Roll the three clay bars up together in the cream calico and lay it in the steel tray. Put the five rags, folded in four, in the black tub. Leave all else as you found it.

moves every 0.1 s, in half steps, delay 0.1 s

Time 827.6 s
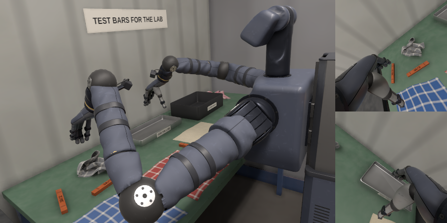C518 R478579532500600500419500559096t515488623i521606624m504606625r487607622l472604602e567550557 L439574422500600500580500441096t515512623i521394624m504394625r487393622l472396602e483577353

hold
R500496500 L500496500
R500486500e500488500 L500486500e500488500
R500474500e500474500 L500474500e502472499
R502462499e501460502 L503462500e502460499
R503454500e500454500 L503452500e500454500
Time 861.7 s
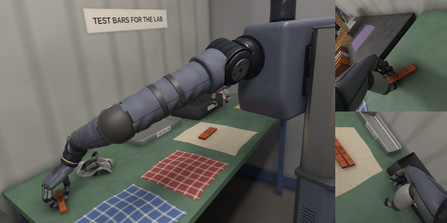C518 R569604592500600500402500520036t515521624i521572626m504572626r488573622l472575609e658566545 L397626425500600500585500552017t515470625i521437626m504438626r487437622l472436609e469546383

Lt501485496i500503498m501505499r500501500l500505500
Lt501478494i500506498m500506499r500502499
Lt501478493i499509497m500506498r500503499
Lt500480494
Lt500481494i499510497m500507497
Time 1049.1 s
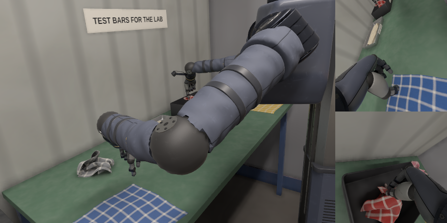C518 R525599634500600499496501600000t514541626i516556627m506545563r490543556l478542551e596542569 L466602427499600499486499401022t515479624i515428626m507456574r490460566l479461559e504541339

hold
hold
hold
hold
hold
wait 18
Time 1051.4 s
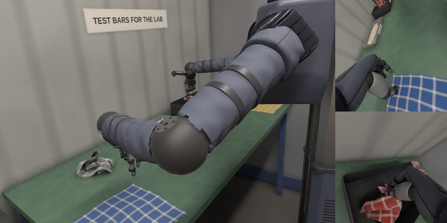C518 R525599634500600499496501600000t514541626i516556627m506545563r490543556l478542551e596542569 L466602427499600499486499401022t515479624i515428626m507456574r490460566l479461559e504541339

hold
hold
hold
hold
hold
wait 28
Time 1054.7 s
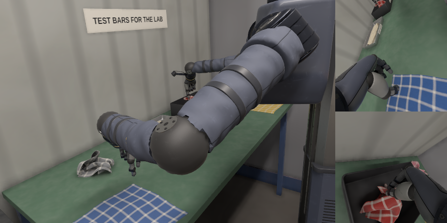C518 R525599634500600499496501600000t514541626i516556627m506545563r490543556l478542551e596542569 L466602427499600499486499401022t515479624i515428626m507456574r490460566l479461559e504541339

R500474497503498500500
R502448496506494501500
R502428496507490500500
R504420495506490501500
R504410495507490502500
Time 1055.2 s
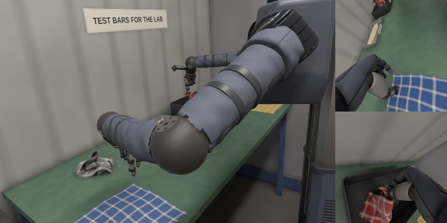C518 R525588634499600504491496600000t514541626i516556627m506545563r490543556l478542551e600537571 L466602427499600499486499401022t515479624i515428626m507456574r490460566l479461559e504541339

R504404495508488501500e534436515
R502402493508486501500
R504402492508486501500
R506406491508486501500
R506412491507484502500
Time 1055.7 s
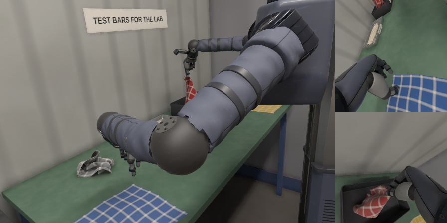C518 R526562632497599512480488597000t514541626i516556627m506545563r490543556l478542551e608520574 L466602427499600499486499401022t515479624i515428626m507456574r490460566l479461559e504541339

R504426489507482502500e522362493
R505436486507482502500
R506448475505480504500
R508454461504478502500
R512460439504474502500
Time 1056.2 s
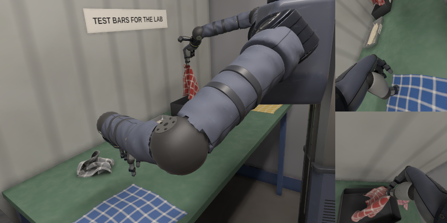C518 R527544628492598517464481591000t515541626i516556627m506545563r490543556l478542551e615490571 L466602427499600499486499401022t515479624i515428626m507456574r490460566l479461559e504541339

R513462420505472504500
R512466406504470502500
R507472400504468502500
R498482404501468502500
R491488412501468502500
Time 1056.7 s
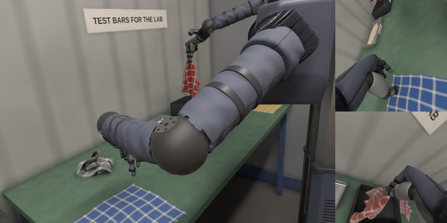C518 R530535605485597519441476577000t515541626i516556627m506545563r490543556l478542551e627473561 L466602426499600499486499401022t515479624i515428626m507456574r490460566l479461559e504541339

R484494422500468500500e514482482
R479500426499468498500e504486489
R474502425499468498500e498494497
R470502423498468501500e494498502
R468502421498466501500e489500506
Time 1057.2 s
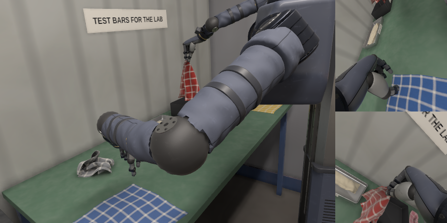C518 R524535583480597514421476556000t515541626i516556627m506545563r490543556l478542551e630469557 L466602427499600499486499401022t515479624i515428626m507456574r490460566l479461559e504541339

R467504420499464498500
R464504419499464498500
R463504420499466498500
R463504420500466500500
R462506423500466500500
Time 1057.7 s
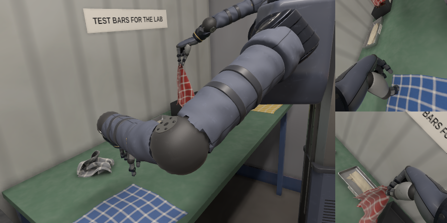C518 R515536561478597507407477528000t515541626i516556627m506545563r490543556l478542551e625470560 L466602427499600499486499401022t515479624i515428626m507456574r490460566l479461559e504541339

R465506426497468500500
R466504431497470500500e457518522
R466504435500472500500e454514519
R469504438500474500500
R472504443499476498500
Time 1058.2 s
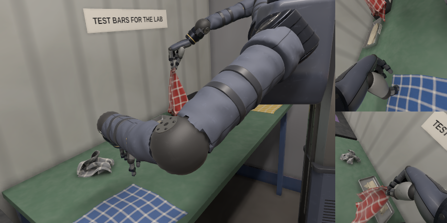C518 R505537542478598501402478501000t515541626i516556627m506545563r490543556l478542551e614475567 L466602427499600499486499401022t515479624i515428626m507456574r490460566l479461559e504541339

R476502451499478498500
R481502462500482500500
R486500471498488501500
R492500483498494501500
hold
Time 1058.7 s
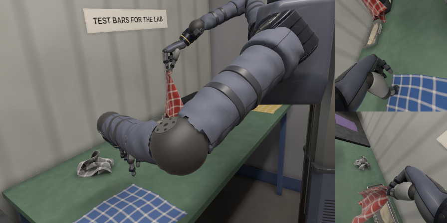C518 R500538531479598497403479485000t515541626i516556627m506545563r490543556l478542551e604472567 L466602427499600499486499401022t515479624i515428626m507456574r490460566l479461559e504541339

R500500500
hold
hold
hold
hold
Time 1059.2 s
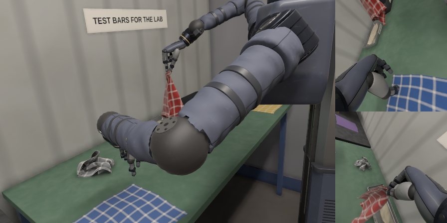C518 R499538530479598496403479485000t515541626i516556627m506545563r490543556l478542551e603472567 L466602427499600499486499401022t515479624i515428626m507456574r490460566l479461559e504541339

hold
hold
hold
hold
hold
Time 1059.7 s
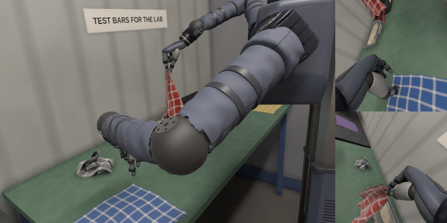C518 R499538531479598496403479485000t515541626i516556627m506545563r490543556l478542551e603472567 L466602427499600499486499401022t515479624i515428626m507456574r490460566l479461559e504541339

hold
hold
hold
hold
hold
